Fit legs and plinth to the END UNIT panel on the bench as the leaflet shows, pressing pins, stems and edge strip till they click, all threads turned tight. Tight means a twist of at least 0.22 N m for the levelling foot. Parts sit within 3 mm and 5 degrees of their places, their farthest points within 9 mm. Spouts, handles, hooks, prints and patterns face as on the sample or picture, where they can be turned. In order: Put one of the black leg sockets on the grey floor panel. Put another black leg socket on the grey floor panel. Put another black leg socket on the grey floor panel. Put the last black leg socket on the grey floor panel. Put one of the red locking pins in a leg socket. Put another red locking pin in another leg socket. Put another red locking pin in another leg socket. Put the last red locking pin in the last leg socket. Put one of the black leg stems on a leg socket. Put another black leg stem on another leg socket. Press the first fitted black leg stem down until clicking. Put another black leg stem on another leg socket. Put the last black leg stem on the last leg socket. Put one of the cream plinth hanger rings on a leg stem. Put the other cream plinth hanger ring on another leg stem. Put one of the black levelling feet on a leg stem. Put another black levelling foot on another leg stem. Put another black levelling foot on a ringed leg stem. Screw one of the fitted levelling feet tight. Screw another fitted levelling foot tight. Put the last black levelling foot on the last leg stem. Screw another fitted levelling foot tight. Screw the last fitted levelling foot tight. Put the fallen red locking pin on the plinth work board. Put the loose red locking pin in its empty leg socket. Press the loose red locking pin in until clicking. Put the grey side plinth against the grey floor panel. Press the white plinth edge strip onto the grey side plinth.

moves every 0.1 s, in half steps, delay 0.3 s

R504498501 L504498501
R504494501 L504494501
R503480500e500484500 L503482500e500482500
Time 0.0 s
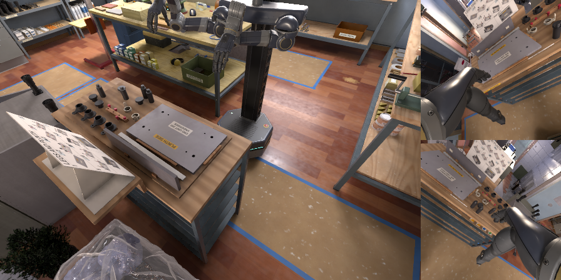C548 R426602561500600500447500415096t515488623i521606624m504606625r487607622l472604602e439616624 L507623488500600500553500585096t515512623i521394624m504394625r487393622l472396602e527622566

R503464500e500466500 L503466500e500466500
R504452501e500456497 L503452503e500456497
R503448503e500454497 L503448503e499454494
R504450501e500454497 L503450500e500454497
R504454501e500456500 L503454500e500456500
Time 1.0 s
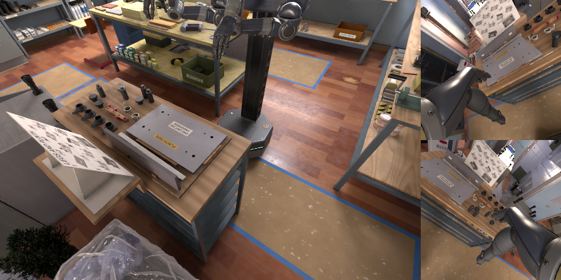C548 R426584561500600500447500415096t515488623i521606624m504606625r487607622l472604602e439599624 L508604488500600500553500585096t515512623i521394624m504394625r487393622l472396602e527605565

hold
hold
hold
hold
L504498501 B504499500
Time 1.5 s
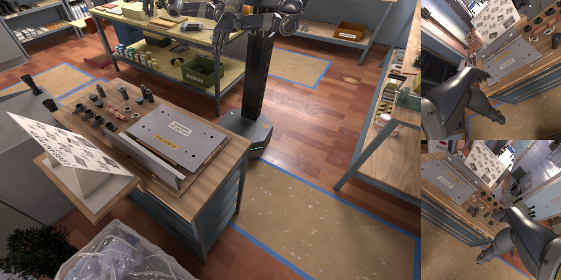C548 R426582561500600500447500415096t515488623i521606624m504606625r487607622l472604602e439595624 L507602488500600500553500585096t515512623i521394624m504394625r487393622l472396602e527601566

B511498501
B519496502
B526495503
B533493504
B539492504
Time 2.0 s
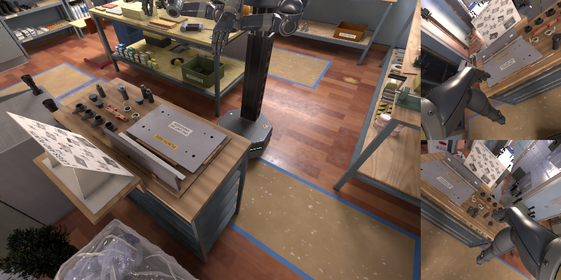C548 R425581559500600500447500415096t515488623i521606624m504606625r487607622l472604602e438595623 L506601487500600500553500585096t515512623i521394624m504394625r487393622l472396602e526601564

B544491505
B549491505
B552490505
B554489506
B556489506
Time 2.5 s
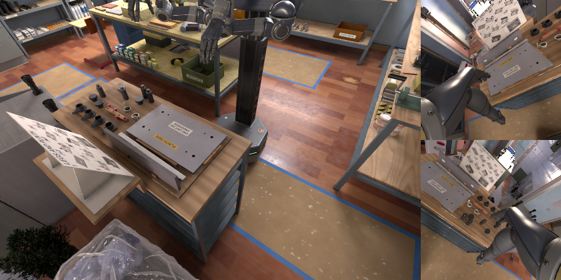C548 R410582541500600500449500414096t515488623i521606624m504606625r487607622l472604602e424595607 L493602470500600500552500586096t515512623i521394624m504394625r487393622l472396602e513601549

B557489506
B556489506
B554489506
B552490505
B548491505
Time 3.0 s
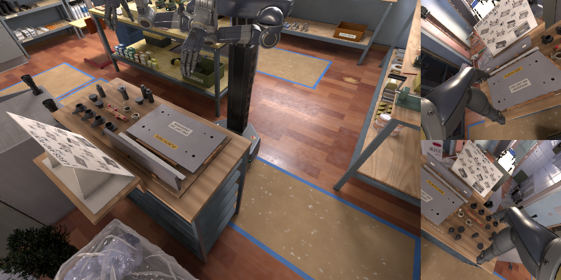C548 R390582514500600500451500413096t515488623i521606624m504606625r487607622l472604602e403595581 L474602445500600500550500587096t515512623i521394624m504394625r487393622l472396602e493601526

B543491505
B537492504
B532494503
B525495503
B517496502
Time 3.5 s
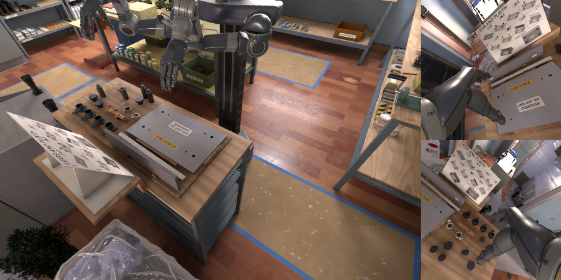C548 R374582490500600500452500412096t515488623i521606624m504606625r487607622l472604602e384595557 L459602423500600500548500588096t515512623i521394624m504394625r487393622l472396602e476601504

B510498501
hold
hold
hold
hold
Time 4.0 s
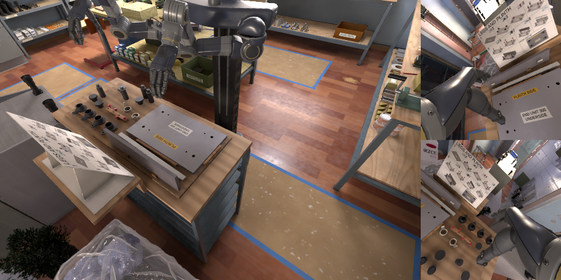C548 R367582481500600500453500412096t515488623i521606624m504606625r487607622l472604602e376595546 L453602415500600500547500588096t515512623i521394624m504394625r487393622l472396602e468601494

hold
hold
hold
hold
hold
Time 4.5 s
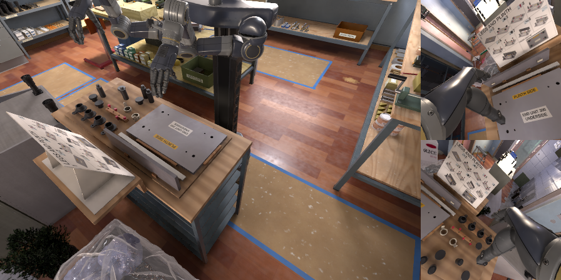C548 R368582482500600500453500412096t515488623i521606624m504606625r487607622l472604602e376595546 L453602415500600500547500588096t515512623i521394624m504394625r487393622l472396602e468601494

hold
Li501500500r500516501l500505502
L503500500i502500500m501500500r500543492l502529507
Li502500500m502500500r502562465l506557491
Lr503547448l507557463
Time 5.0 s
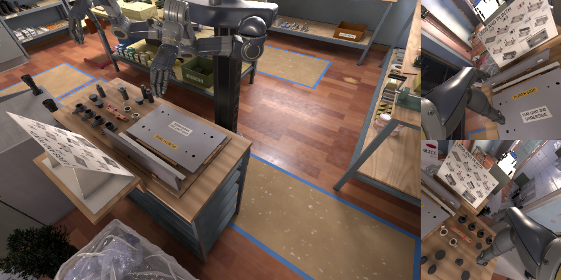C548 R368581482500600500453500412096t515488623i521606624m504606625r487607622l472604602e376595546 L453602415500600500547500588096t515512623i521394624m504394625r487394622l472396602e468601494

Ll504531455
Lr501503481l501507468
Ll500500490
Lr500499496l501500495
L503498500
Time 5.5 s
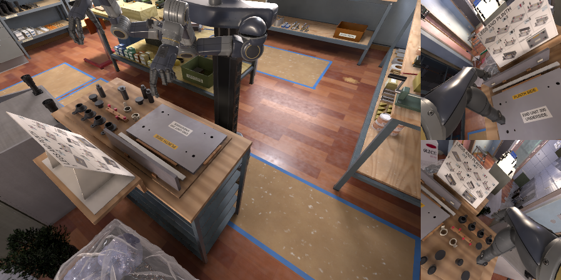C548 R368581482500600500453500412096t515488623i521606624m504606625r487607622l472604602e376595546 L453602415500600500547500588096t515512623i523394624m506394625r490461571l478462567e468601494

L504494495499500502500r500500498l500500498
L506486490496500505500r500500499e500502482
L508478484493502505500e499508476
L509472476491504505500e500504469
L510466472488504508500l500499500e501504464
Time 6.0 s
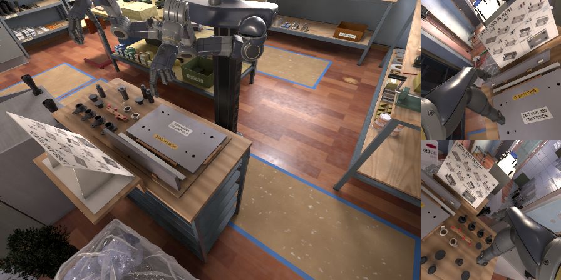C548 R368581482500600500453500412096t515488623i521606624m504606625r487607622l472604602e376595546 L453601414500600499547501588096t515512623i523394624m506394625r490460567l479461560e468601493

L514460467485504508500e503508453
L517454464482506509500e505510444
L519450461480508509500e509508437
L521444460476508506500e511506437
L523440460473510504500e518508429
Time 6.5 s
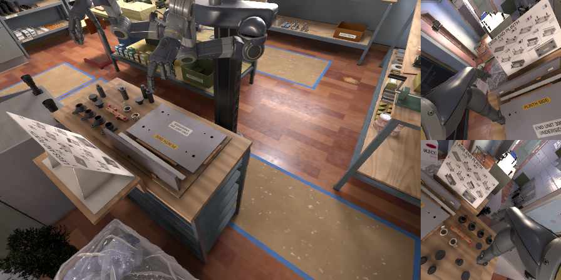C548 R368581482500600500453500412096t515488623i521606624m504606625r487607622l472604602e376595546 L455592406493599488550514585096t515512623i523394624m506394625r490460566l478461559e468602484

Re500500497 L526440462472512503500e524512421
L528442466470514498500e531512419
L528444469470514493500e539512416
L529452472469516487500e548512415
L527460473470518483500e557512412
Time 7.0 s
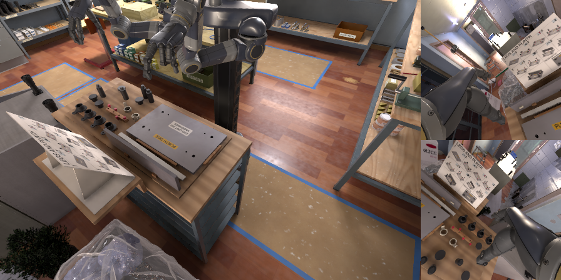C548 R368581482500600500453500412096t515488623i521606624m504606625r487607622l472604602e376595546 L460576394488593466557535574096t515512623i523394624m506394625r490460566l478461560e473604465

L528470476471520478500e567514413
L526486478473522473500e579516415
L528498479477522468500e587514421
L531516479482522462500e589512431
L535532477488522459500e601510436
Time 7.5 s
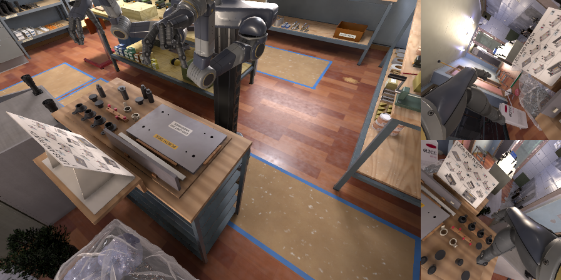C548 R368581482500600500453500412096t515488623i521606624m504606625r487607622l472604602e376595546 L467565385495581442575542552096t515512623i523394624m506394625r490460566l478461560e487607441

L539546475493522458500e607508444
L549562473501520459500e611512455
L558572471508516462500e616508464
L568574468514514470500e620510475
L575574469518510479500e618512487
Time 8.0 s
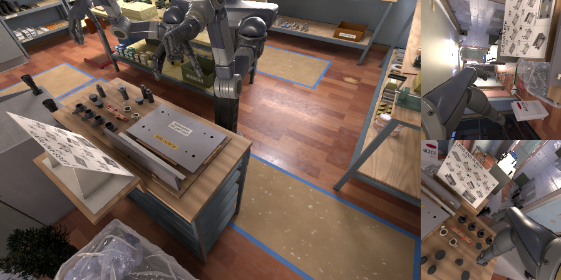C548 R368582482500600500453500412096t515488623i521606624m504606625r487607622l472604602e376595546 L477573378511572431594514530096t515512623i523394624m506394625r490460566l478461560e513610422

L583574473520504485500e618512497
L586574478523500491500e617510507
L588570482524498496500e612506515
L590566489524496502500e603508523
L589564496526494506500e597510531
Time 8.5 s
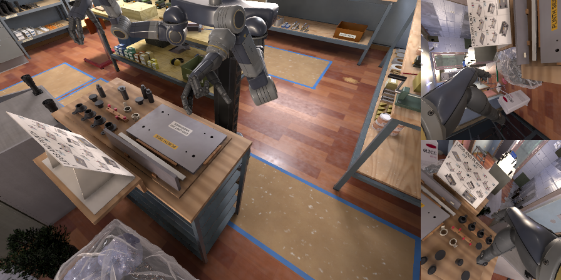C548 R368582482500600500453500412096t515488623i521606624m504606625r487607622l472604602e376595546 L497594370524577441597487522096t515512623i523394624m506394625r490460566l478461560e546612416

L586562504526492509500e591508537
R502500501 L582558511525492511500e583508541
L577552514524490512500e579504545
L571548518525488513500e570506548
L567544522524488515500e560508547
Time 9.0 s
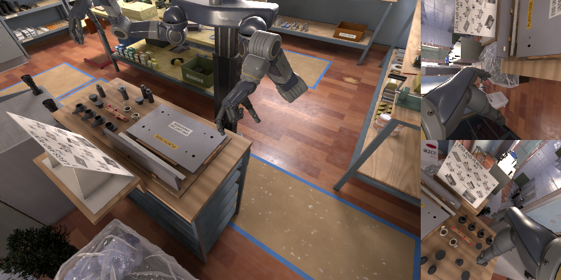C548 R368581481500600500453500412096t515488623i521606624m504606625r487607622l472604602e376595546 L521613369523590462596485523096t515512623i523394624m506394625r490460566l478461560e575615424

L560538524521490515500e556508549
L555532525518490515500e547504544
L548526524517488514500e539502541
L542524522515488513500e533502538
L535520521512490510500e526502532
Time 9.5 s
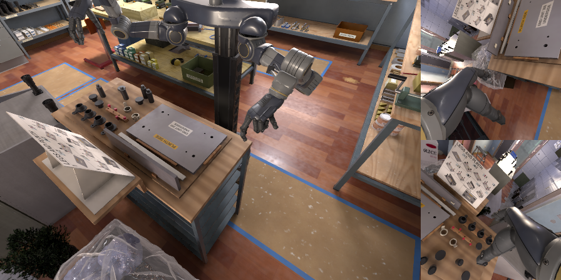C548 R368581481500600500453500412096t515488623i521606624m504606625r487607622l472604602e376595546 L539626375513598485595492531096t515512623i523394624m506394625r490460566l478461560e594617437

L529514519509492511500e521502528
L521510515508494509500e516500521
L517508511505496507500e510500513
L511504509505498504500e507500511
hold
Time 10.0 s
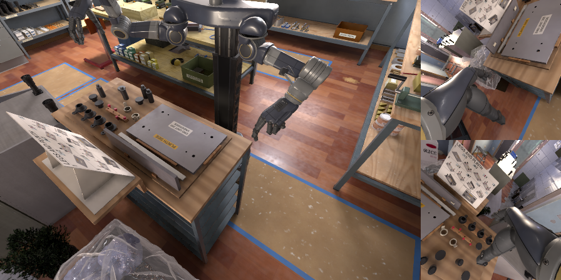C548 R368581481500600500453500412096t515488623i521606624m504606625r487607622l472604602e376595546 L548631381502600498592499539096t515512623i523394624m506394625r490460566l478461560e603618447

hold
hold
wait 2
L502498504
hold
hold
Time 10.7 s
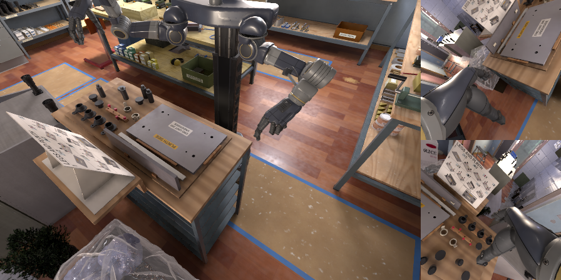C548 R368581481500600500453500412096t515488623i521606624m504606625r487607622l472604602e376595546 L550632382500600500592500540096t515512623i523394624m506394625r490460566l478461560e605618450

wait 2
Ri501500500r500494501l500499500
Ri502500500m501500500r500467498l502482507
Rm502500500r502439474l505451500
Rm502500500r502446453l507438474
Ri501500500r504471452l505458454
Rr502494474l503487462
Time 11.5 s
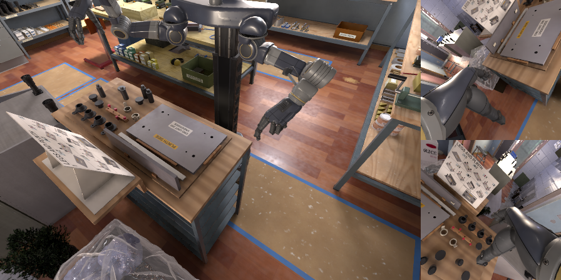C548 R368581481500600500453500412096t515488623i522605624m504606625r487594623l472599605e376595546 L550632382500600500592500540096t515512623i523394624m506394625r490460566l478461560e605618450

Rr500499492l501500483
Rr500500495l501500494
R500504500500498500500t500507501i500489501m500492500l500500496
R499514494500494500500t500512501i500485501m500488500e501504506
R499530486500488500500t500512501i500487500m500488500l500500499e500514513
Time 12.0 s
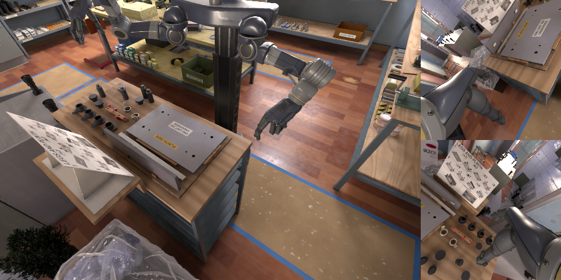C548 R368581481500600500453500412096t515488623i524605624m506606625r490540570l479539563e376595546 L550632382500600500592500540096t515512623i523394624m506394625r490460566l478461560e605618450

R498550475500482500500t500512500i500489500m500488500e500520521
R497568463500474500500t500513500i500489500m500488500e501526524
R493580458498470499500t500512500i500495500m500488500e500536516
R493586455497468500500t500505500i500496500m500495500e500550500
R494588454499466502500t500499500i500499500m501500500e500560484
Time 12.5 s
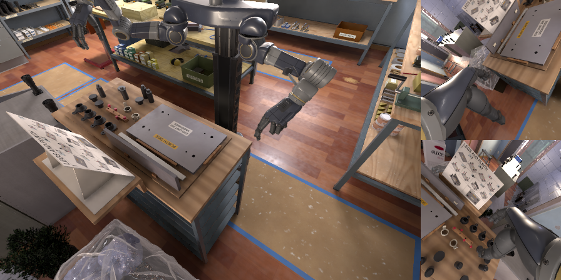C548 R368588477500600501461501408073t515502624i524588625m506592625r490540566l479539560e376598549 L550632382500600500592500540096t515512623i523394624m506394625r490460566l478461560e605618450

R496588452500466500500t500507499i500494499m500497499r500501499l500500499e501556474 L502498501
R496586452498468499500t500502500i500499500m500498500r500501500l501500500
R494584454497468500500t500509500i500496500m500495500r500500499l500500499
R495586456499466502500t500498500i500502500m500500501r500500501l500500501
R496586455500466500500t500498500m500501500r500500501
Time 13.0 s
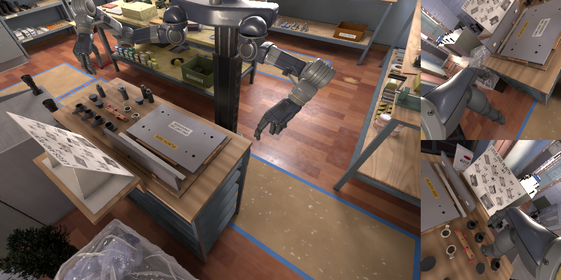C548 R366612465500600501491501400054t515512624i524580625m507582625r490540566l479539559e376611548 L550632382500600500592500540096t515512623i523394624m506394625r490460566l478461560e605618450

R494586454500468500500r500500501
R494588454499468502500
R494586454499468502500r500500499
R496584455500468500500
R496578458500468500500
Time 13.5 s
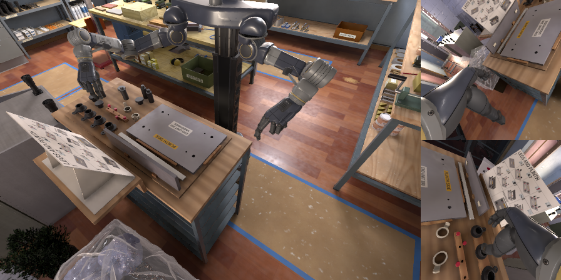C548 R364636451500600501523500403051t515514624i524580625m506580625r490540567l479539560e378623538 L550632382500600500592500540096t515512623i523394624m506394625r490460566l478461560e605618450

R495566465499474502500
R496548476499482502500
R497532485499488502500
R499518492499492502500
R501508496
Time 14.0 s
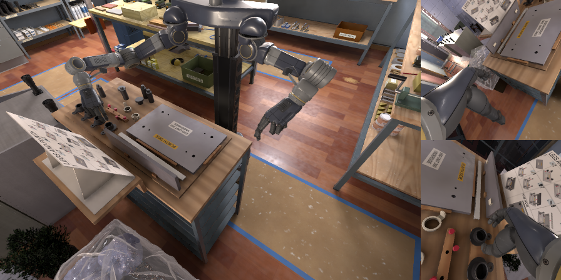C548 R363658439500600501550500413052t515514624i524580625m506580625r490540566l479539560e382628524 L550632382500600500592500540096t515512623i523394624m506394625r490460566l478461560e605618450

R501504498500498500500
R500502500
hold
hold
hold
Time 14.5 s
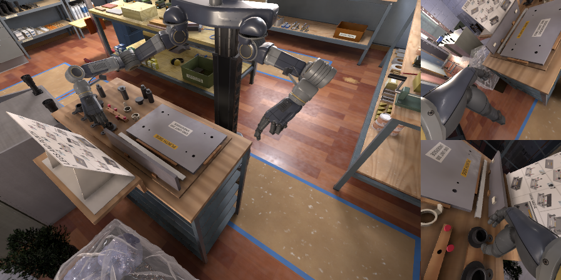C548 R362664436500600500556501417052t515514624i524580625m506580625r490540566l479539560e383628519 L550632382500600500592500540096t515512623i523394624m506394625r490460566l478461560e605618450

hold
hold
R501498506
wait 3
R503506505498498499500
R508516509
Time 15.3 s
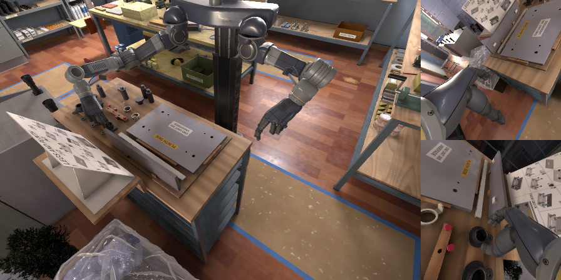C548 R362664436500600501556501417052t515514624i524580625m506580625r490540566l479539560e383628520 L550632382500600500592500540096t515512623i523394624m506394625r490460566l478461560e605618450

R507524511499498502500
R505528509t500504500i500496500m500496500
R504526508t500505500i500495500m500495500e502508507
R502520504t500505500m500495500
R500510503t500504500i500496500m500495500
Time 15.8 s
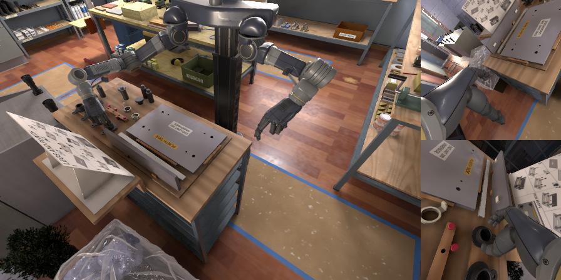C548 R363668437499600500557500418051t515514624i524580625m506580625r490540566l479539560e384631521 L550632382500600500592500540096t515512623i523394624m506394625r490460566l478461560e605618450

R502502501t500504500i500496500m500495500
Ri500496500m500495500
Rt500504500i500496500m500495500
Rt500499500i500496500m500501500
Ri500499501m500501500
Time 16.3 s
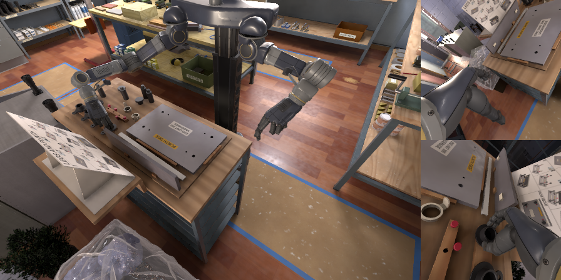C548 R364672438499600500557500418037t515520624i524573625m506572625r490540566l479539560e384633522 L550632382500600500592500540096t515512623i523394624m506394625r490460566l478461560e605618450

Rt501518496i499494499m500491497r500500499l500500498
Rt503533490i498487496m499484494r500500497l501500497
Rt502529491m499486495
Rt503531490i498485496m500484494r500500497l501501497
Rr500500497
Rr500500497l500500498
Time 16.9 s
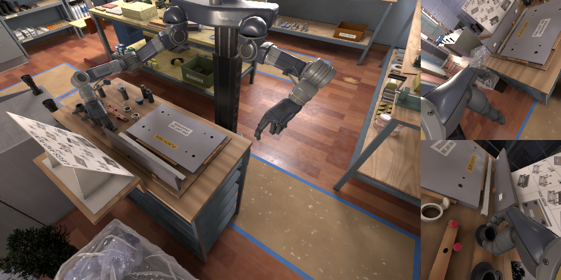C548 R364672437499600500557500418032t516523624i523570625m506570625r490540564l479539558e384633522 L550632382500600500592500540096t515512623i523394624m506394625r490460566l478461560e605618450

R500498503r500500497l500500498
R500488503
R500474503t502531489m499484494r500501497l500501498
R502462501
R506454499
